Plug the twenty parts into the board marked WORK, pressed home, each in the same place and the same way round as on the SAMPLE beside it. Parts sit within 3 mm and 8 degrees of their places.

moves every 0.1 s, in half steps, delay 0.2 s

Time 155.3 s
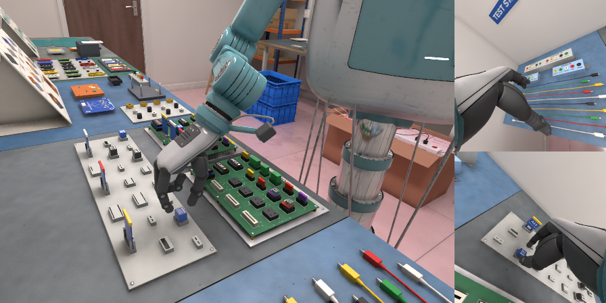C528 R483581350497600499414497450013t515527624i515567626m506543574e504532437 L575514302500600500540500592096t515512623i521394624m504394625e655487321

R502512501500498500500
hold
hold
R500500500
Rt500502500i500496499
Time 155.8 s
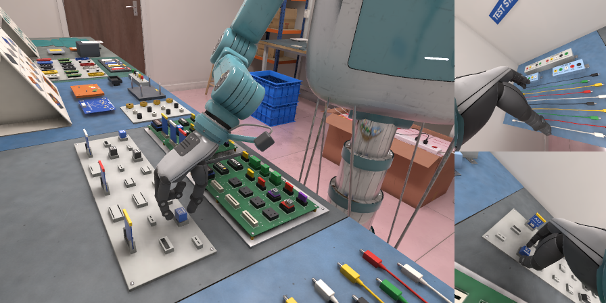C528 R483584351497600499414497449013t515527624i515567626m506543574e504532437 L575514302500600500540500592096t515512623i521394624m504394625e655487321

Rt500504500i500493499
Rt500504500
Rt500504500i500496500
Rt500504500i500497500
Rt500504500i500496500
Rt500499500i500499500
Rt501504499i501496499
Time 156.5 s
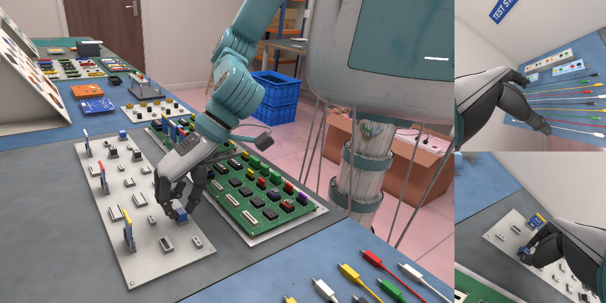C528 R483584350497600499414497449005t515532624i515561625m506543574e504532437 L575514302500600500540500592096t515512623i521394624m504394625e655487321

Rt501508497i501492497m500500497
Rt501512496i502489496
Rm500500497
R500496500t501511497m500500497
R500490500m500500497
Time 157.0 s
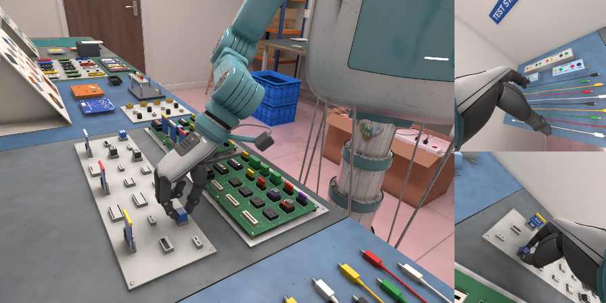C528 R483584350497600499414497449003t515533624i516559625m506543571e504532437 L575514302500600500540500592096t515512623i521394624m504394625e655487321

R500486500m500500497
R501484498m500500497
hold
Ri501489497m500500497
hold
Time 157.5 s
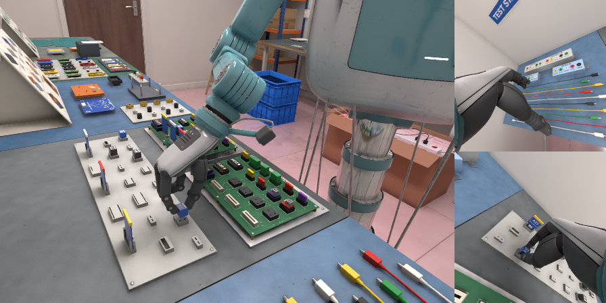C528 R483581350497600499414497449003t515534624i516559625m506544567e503532437 L575514302500600500540500592096t515512623i521394624m504394625e655487321

Rm500500497
R502498501
R517492501
R539486504m500501499
R564484505
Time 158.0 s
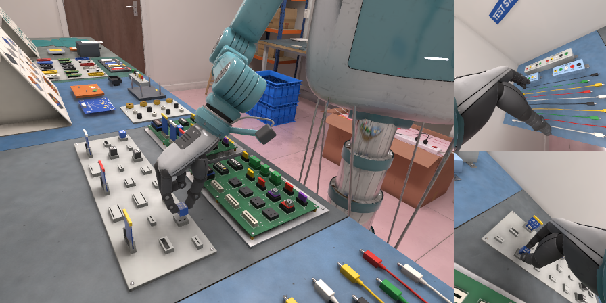C528 R484581351497600499414497449003t515533624i516559625m507544564e503532437 L575514302500600500540500592096t515512623i521394624m504394625e655487321

R581484506
R593488508
R599492508
R596500508500498500500e542514497
R589506507
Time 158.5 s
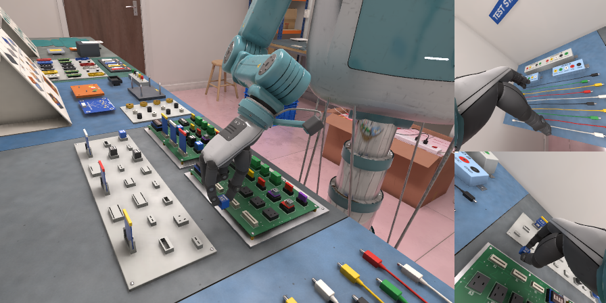C528 R503577352497600499414497449003t515533624i516559625m507545563e511536438 L575514302500600500540500592096t515512623i521394624m504394625e655487321

R571512506
R551514504
R526510501
R507504501
R500500500
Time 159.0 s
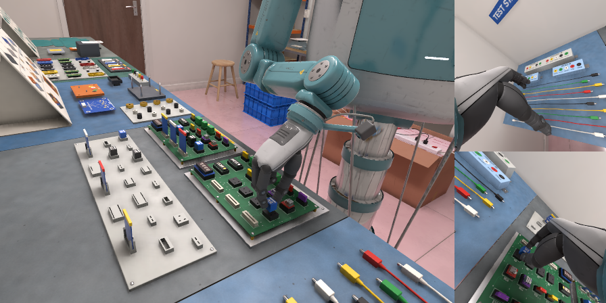C528 R522579354497600498414496448003t515533624i516559625m507545563e522539437 L575514302500600500540500592096t515512623i521394624m504394625e655487321

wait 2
R500500500499500502500
R500502500
R500504500499502502500
R500504500
R500504500
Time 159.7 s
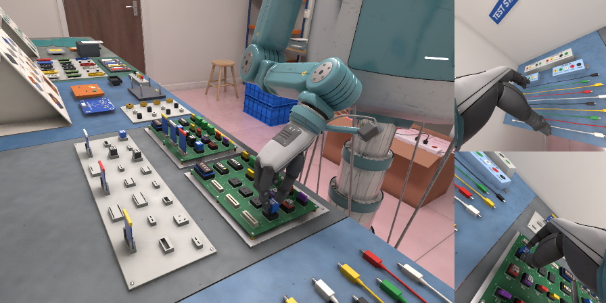C528 R523579354496600498414496448003t515533624i516559625m507545563e523539437 L575514302500600500540500592096t515512623i521394624m504394625e655487321

R500506500
hold
hold
R500500500
hold
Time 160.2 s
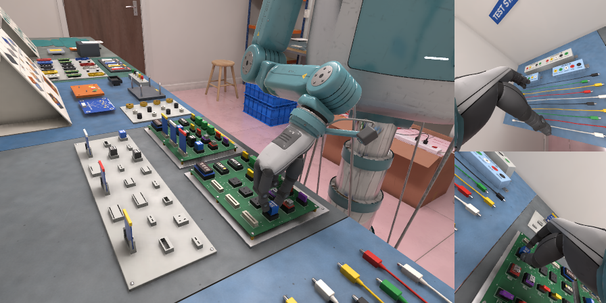C528 R523580354496600498414495449003t515533624i516559625m507545563e523539437 L575514302500600500540500592096t515512623i521394624m504394625e655487321

Rt501514496i502486495
Rt503523491i505477489m500500501
R500502500t504530487i506471485
R500504500
R500508500t504531486i506470484m500500499
R502512501
R503516503
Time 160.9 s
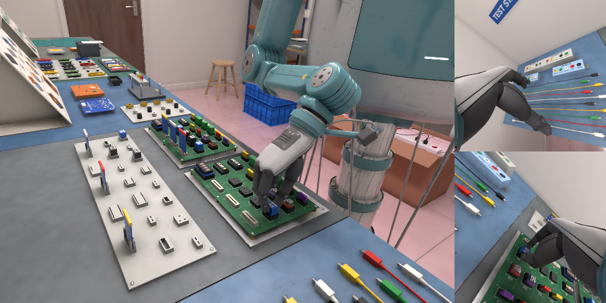C528 R523581354496600497414495449002t515534624i516558625m507545564e523539437 L575514302500600500540500592096t515512623i521394624m504394625e655487321

R503520503
R503524505
R503528505
R503532505
hold
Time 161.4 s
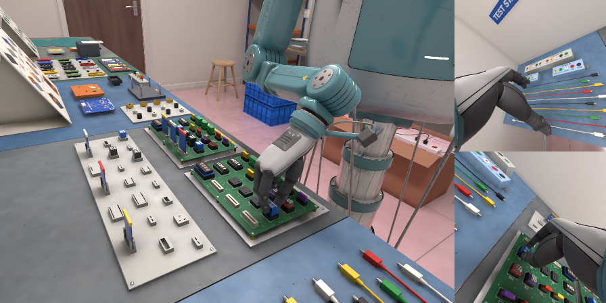C528 R523582354495600496414494450001t515535623i516558625m507545563e523539438 L575513302500600500540500592096t515512623i521394624m504394625e655487321

hold
R502522504
R500516503
R500510500
R500504500
R500502500
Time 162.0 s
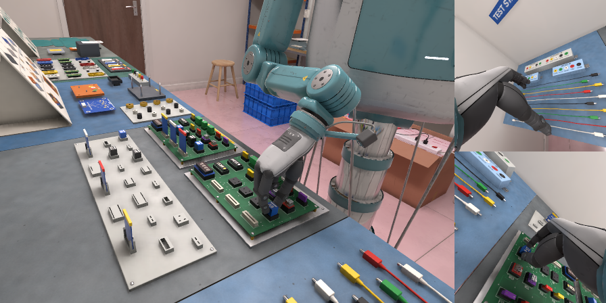C528 R523582354495600496414494450001t515535623i516559625m507545563e523539438 L575514302500600500540500592096t515512623i521394624m504394625e655487321

hold
R500504500
hold
Rt503523491i504477490
Rt501508498i501492498
R500502500t500499500i500501500
Rt500499500i500501500
R500500500t500498500i500502500
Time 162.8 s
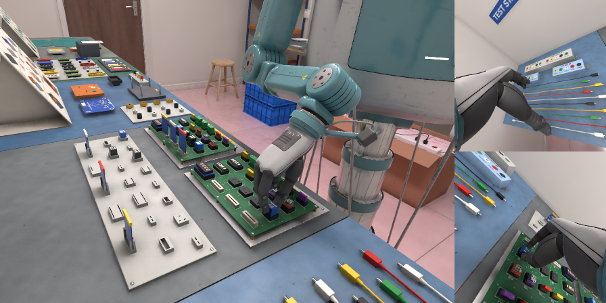C528 R523581354496600497414495449003t515534624i516559625m507545563e523539438 L575513302500600500540500592096t515512623i521394624m504394625e655487321

Rt500498500i500502500
R500496500t500495500i500505500m500500502
R500486500i500505500e490498497
R496474502m500499507
R481468510t501498500m500499504
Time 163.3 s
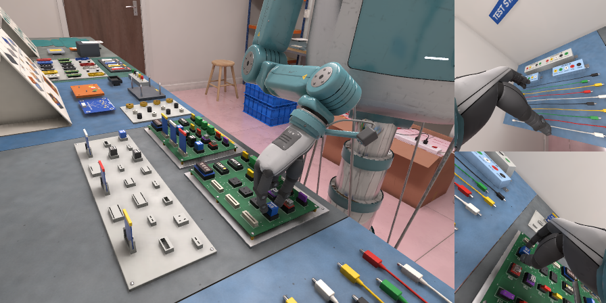C528 R523580354496600498414495449009t514530624i516564626m507545564e524539438 L575514302500600500540500592096t515512623i521394624m504394625e655487321

R465468523m500499504
R445472537i499500500m500500502
R427476548
R416482555m500500502
R414488558m500500502e437466567
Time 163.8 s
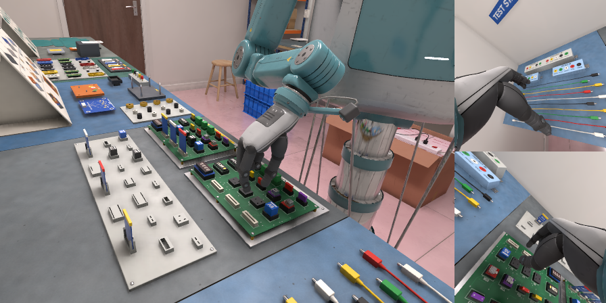C528 R513573360496600497414495449013t515527624i515567626m507543569e517538442 L575514302500600500540500592096t515512623i521394624m504394625e655487321

R412492559
R411496558501500498500m499500502
R412500559m499500502
R412504559m500500502
R412506559m500500502e457438560
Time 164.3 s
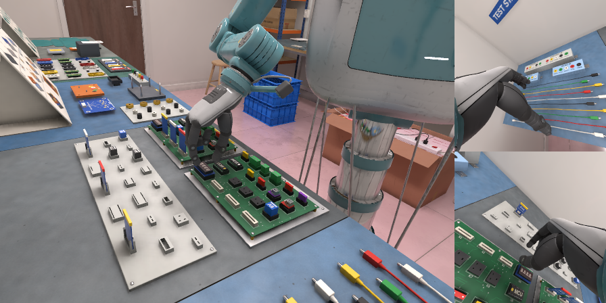C528 R490570375497600498414496449013t515527624i515567626m506543572e502528460 L575514302500600500540500592096t515512623i521394624m504394625e655487321

R412510559e459434554
R412512559e467436548
R414516558e475442542
R415518556e480448533
R420520553
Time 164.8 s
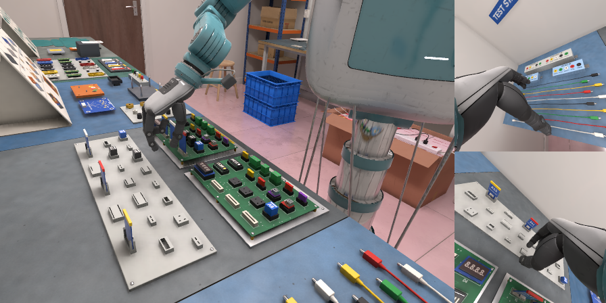C528 R467572391497600498414496449013t515527624i515567626m506543574e491512476 L575514302500600500540500592096t515512623i521394624m504394625e655487321

R437522543
R456524530
R476526516
R492530506
R500528500
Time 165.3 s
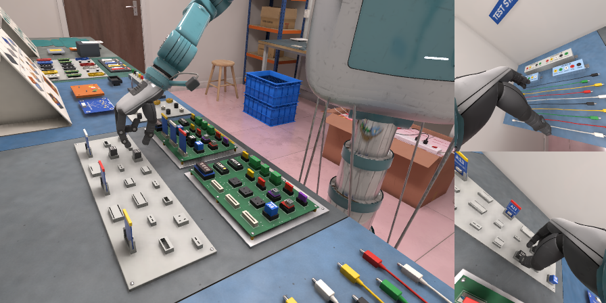C528 R450578402497600498414496449013t515527624i515567626m506543574e488502482 L575514302500600500540500592096t515512623i521394624m504394625e655487321

R501524498
R500514500
R500504500
R503500500501500498500
hold
